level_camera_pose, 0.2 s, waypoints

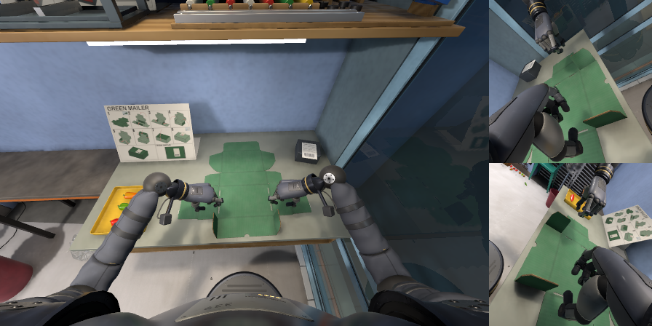R 142 590 283, -9 100 1, -99 -9 12, 17, tips 17 24 106, 17 69 107, 6 44 74, -10 40 66, -21 39 60. L -132 590 270, 9 100 2, -97 9 -22, 18, tips 17 -24 107, 17 -70 108, 6 -44 74, -10 -40 66, -22 -39 60. Base. Head 0 50. Camera 703, 0 77 64, 100 0 0
R536647321491600501401491512017t500500500i500500500m500500500r500500500l500500500 L467647317509600502403509478018t500500500i500500500m500500500r500500500l500500500 B500500500 E500500

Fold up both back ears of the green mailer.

R536648326491600501401491512017m500500501r500500499l500500501 L466648322509600502403509478018r500500499
